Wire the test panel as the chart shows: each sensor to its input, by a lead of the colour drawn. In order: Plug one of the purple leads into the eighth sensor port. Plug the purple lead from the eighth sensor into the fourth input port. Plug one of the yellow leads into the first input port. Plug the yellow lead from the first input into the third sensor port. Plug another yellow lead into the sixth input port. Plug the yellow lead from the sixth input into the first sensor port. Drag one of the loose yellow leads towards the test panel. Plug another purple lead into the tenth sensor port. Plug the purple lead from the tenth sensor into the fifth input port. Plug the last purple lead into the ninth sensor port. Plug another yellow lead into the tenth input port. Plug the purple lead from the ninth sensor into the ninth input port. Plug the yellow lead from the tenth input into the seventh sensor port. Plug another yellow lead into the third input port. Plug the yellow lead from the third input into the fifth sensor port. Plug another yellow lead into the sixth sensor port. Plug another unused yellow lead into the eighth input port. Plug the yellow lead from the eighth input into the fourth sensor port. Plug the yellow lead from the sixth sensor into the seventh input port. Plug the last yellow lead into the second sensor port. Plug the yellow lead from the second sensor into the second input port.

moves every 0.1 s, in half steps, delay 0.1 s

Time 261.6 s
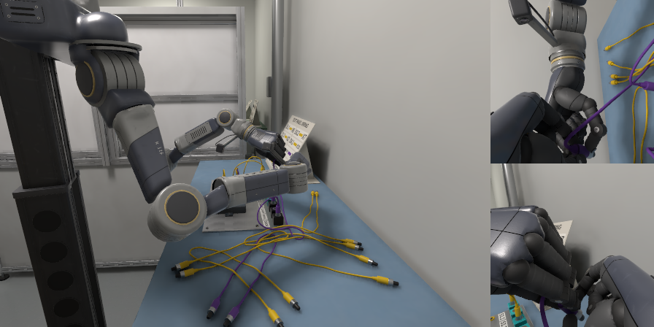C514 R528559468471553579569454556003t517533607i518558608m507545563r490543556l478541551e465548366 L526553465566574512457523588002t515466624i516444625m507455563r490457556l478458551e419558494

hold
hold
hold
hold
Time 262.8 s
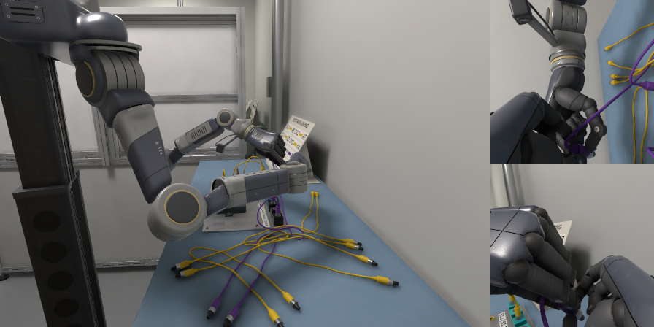C514 R528559468471554579569454556003t518533607i518558608m507545563r490543556l478541551e465548366 L526553465566574512457523588002t515466624i516444625m507455563r490457556l478458551e419558494

hold
hold
hold
hold
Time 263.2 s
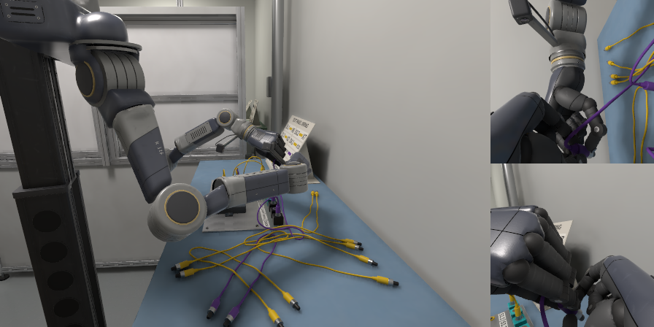C514 R528559468471554579569454556003t518533607i518558608m507545563r490543556l478541551e465548366 L526553465566574512458523588002t515466624i516444625m507455563r490457556l478458551e419558494

hold
hold
hold
hold
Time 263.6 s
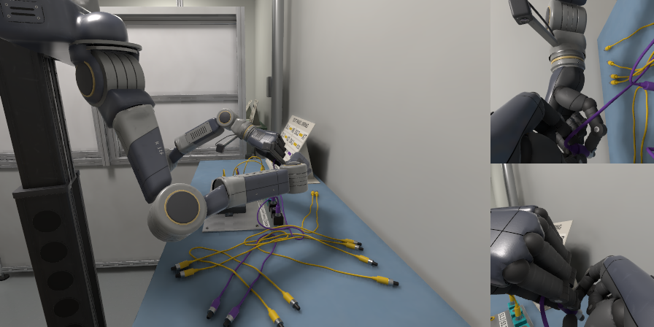C514 R528559468471554579569454556003t518533607i518558608m507545563r490543556l478541551e465548366 L526553465566574512458523588002t515466624i516444625m507455563r490457556l478458551e419558494

hold
hold
hold
hold
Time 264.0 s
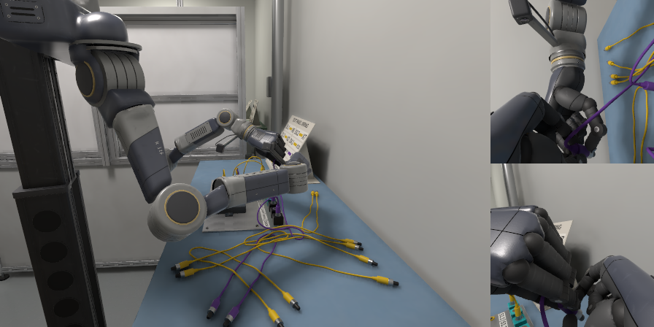C514 R528559468471554579569454556003t518533607i518558608m507545563r490543556l478541551e465548366 L526553465566574512458523588002t515466624i516444625m507455563r490457556l478458551e419558494

Rt501507497
Rt501505498i501496497
Rt500501499i500499499
Rt500499500i500501500
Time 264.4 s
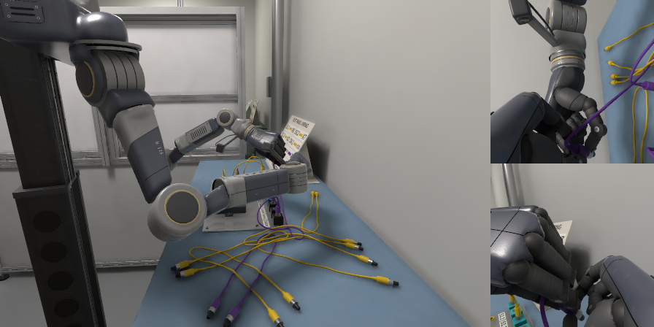C514 R528559468471554579569454556003t517533607i518558608m507545563r490543556l478541551e465548366 L526553465566574512458523588002t515466624i516444625m507455563r490457556l478458551e419558494

Rt500497500i500502500
Rt500496502i499503500
Rt500495501i499505500m500500501r500500501
Rt500497499i499505500m500499505r500499502l501498503
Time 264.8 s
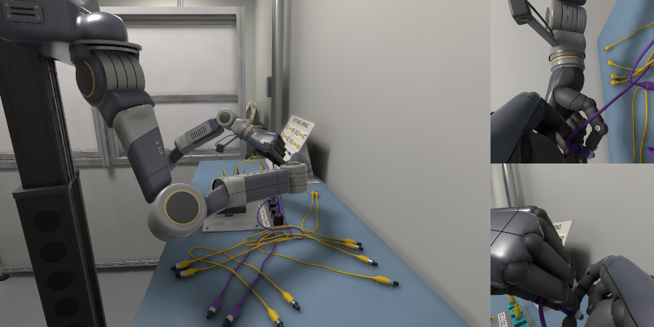C514 R529559468471554579569454556007t517530607i518560608m507545563r490543556l478541551e465548366 L526553465566574512457523588002t516466624i516444625m507455563r490457556l478458551e419558494

Rt500499498m500498507r500498506l501498505
R499498499m500499507r500499504l500499504
R507498493m499500506r500499506l500500502
R515498484t500501500i500499500m499500504r500499505l501500504e511490494
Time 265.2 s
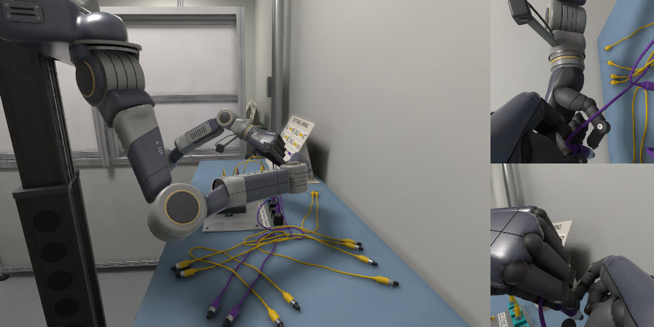C514 R529559468471554579569454556012t517528606i517565608m507543570r490541561l478539555e465548366 L526553465566574512457523588002t516466624i516444625m507455563r490457556l478458551e419559494

R524496470t500503499i500497499m500500502
R530494454496502499500t500501500i500499500m500500501 L496498502
R519484437484502494500r500500501l500500501 L486496501500496503500
R504474423472504489500e500460436 L473496500498488509500
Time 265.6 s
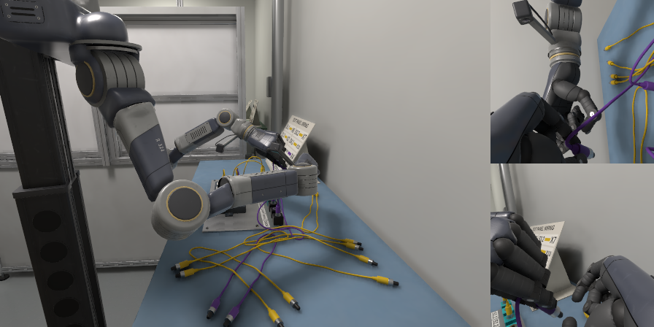C514 R534558461471555579569455556009t517529606i518564607m506543573r490540566l479539559e467546364 L526553465566574512457523588002t516466624i516444625m507455563r490457556l478458551e418559494

R484472422459504485500 L462496498495476517500
R470478423448506483500 L453498499492464525500
R461482426444506482500 L446500500488454529500
R460484430442506484500e498404426 L442506505484448534500
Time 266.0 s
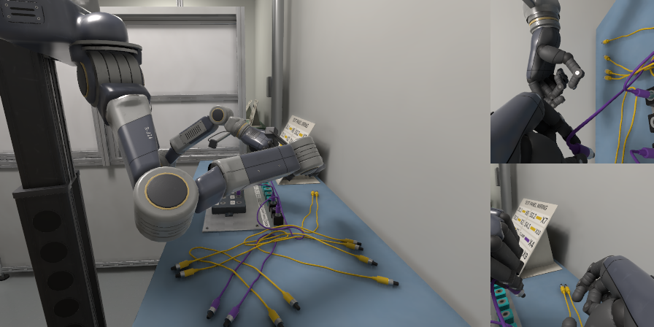C514 R533554443481578560567466566010t517529606i518564608m506543574r490540566l479539559e466535347 L518553465553582520440520578002t516466624i516444625m507455563r490457556l478458551e417559492

R459488432442504484500e499402438 L441514506478446534500
R456490432447504485500e493412451 L441520506475446531500
R456492432452506487500 L441528506475450528500
R458494433460504491500 L444534506477454523500
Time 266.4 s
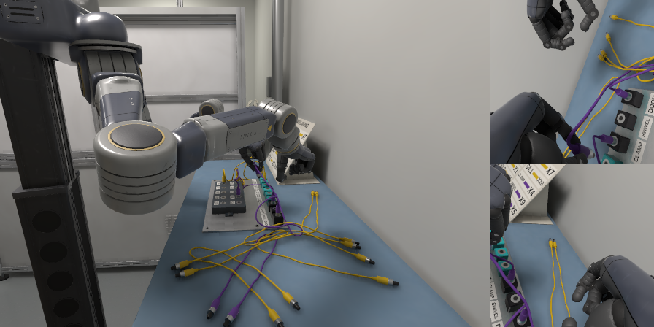C514 R524553426494597523567487573010t517529606i518564608m506543574r490540566l479539559e464515333 L505557466522595521411511545002t516466624i516444625m507455563r490457556l478458551e415560489

R464494438473502495500 L451544507480464517500
R471496448484500497500 L459550504484474510500
R481498464493500499500 L470552503490486505500
R489500479e480490490 L482546503497496503500
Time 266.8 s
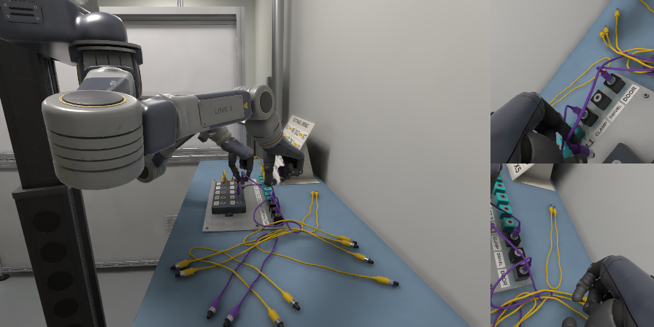C514 R517552411500600501569499572010t517529606i518564608m506543574r490540566l479539559e456506326 L493567467505599510402503517002t516466624i516444625m507455563r490457556l478458551e407562489

R494500492 L493536502
L497524500500500500500
R497498500
hold
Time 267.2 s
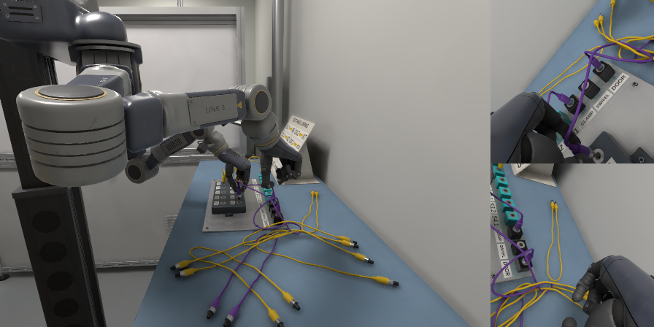C514 R516552408500600500569500573010t517529606i518564608m506543574r490540566l479539559e453505325 L491575467503600508401502515002t516466624i516444625m507455563r490457556l478458551e401563491

hold
L496500502
hold
hold
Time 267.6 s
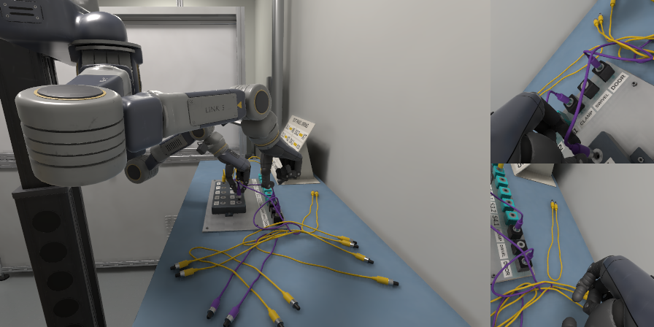C514 R516552408500600500569500573010t517529606i518564608m506543574r490540566l479539559e453505325 L491575467503600508401502515002t516466624i516444625m507455563r490457556l478458551e400563491

hold
L497498500
hold
L497500500499500499500
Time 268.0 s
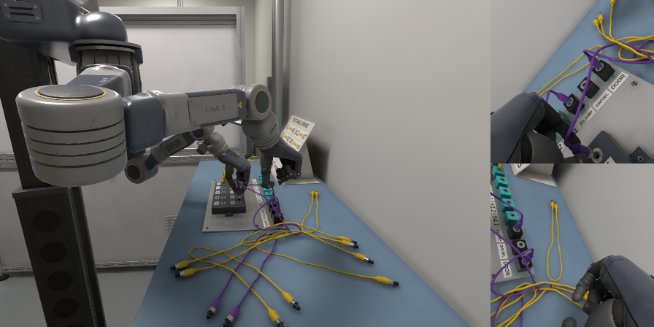C514 R516552408500600500569500572010t517529606i518564608m506543574r490540566l479539559e453505325 L491575467503600508401502515002t516466624i516444625m507455563r490457556l478458551e400563491

L496504502494500498500
L496506502
L497506503
L497508503
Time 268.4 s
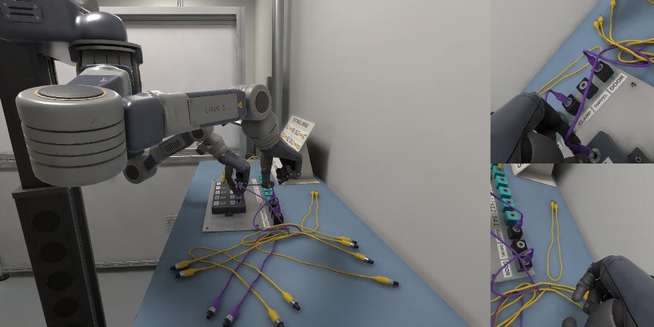C514 R516552408500600500569500572010t517529606i518564608m506543574r490540566l479539559e453505325 L491576467504600506401503515002t516466624i516444625m507455563r490457556l478458551e399563491

L499508501
L497506500
hold
hold
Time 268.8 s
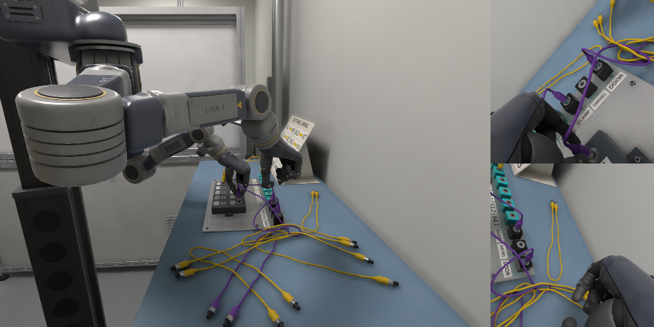C514 R516552408500600500569500572010t517529606i518564608m506543574r490540566l479539559e453505325 L491578467505600506401504515002t516466624i516444625m507455563r490457556l478458551e398563491

hold
hold
L497506503
L497510503t503475490
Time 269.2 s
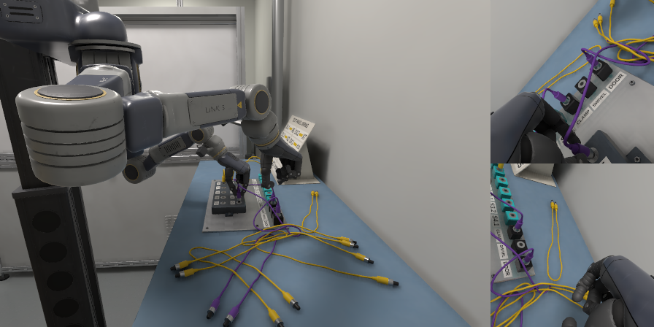C514 R516552408500600500569500572010t517529606i518564608m506543574r490540566l479539559e453505325 L491578467505600506401504515002t516466624i516444625m507455563r490457556l478458551e398563491

L496514502
L496518502499500501500
L496518502
L496520502
